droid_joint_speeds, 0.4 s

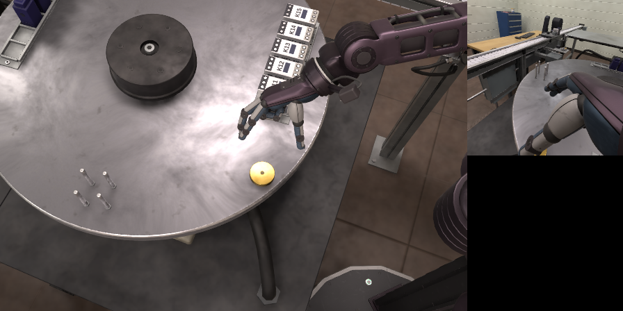R joints 86 146 -97 130 114 -32 12, 220 -426 161, 37 45 -81, 83 -55 7, 81, tips 13 -11 103, 20 89 104, 5 90 105, -8 34 56, -18 32 50. Torso joints 741. Camera 419 -124 892, -16 -37 -91, -92 39 0

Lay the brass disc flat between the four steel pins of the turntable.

[-0.22, 0.03, -0.37, -0.07, 0.89, 0.56, -0.80, 0.00, 0.000, 0.000, 0.000, 0.000, 0.000, 0.000, 0.000, 0.000, 0.000, 0.000, 0.000, 0.000, 0.000, 0.000, 0.000, 0.001]
